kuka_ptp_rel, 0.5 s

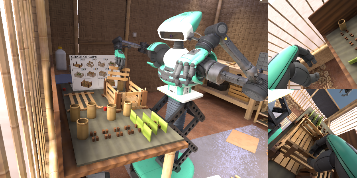R joints 90 108 -69 129 133 -77 -69, 313 -305 229, 14 1 -99, 4 100 2, 1, tips 15 39 123, 22 55 122, 5 55 125, -10 40 66, -21 39 60. L joints -22 80 70 120 89 -95 21, 385 405 335, 0 0 -100, -100 1 0, 24, tips 15 -27 125, 23 -67 125, 6 -66 125, -10 -40 66, -21 -39 59. Torso joints 241. Base. Camera 870 859 512, -48 -81 -32, -87 49 8

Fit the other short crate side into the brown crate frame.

R: PTP_REL {A1 -3.36, A2 -5.48, A3 -1.42, A4 -4.80, A5 -0.99, A6 -2.13, A7 2.05}
R: GRIP(0.0)
L: GRIP(24.1)
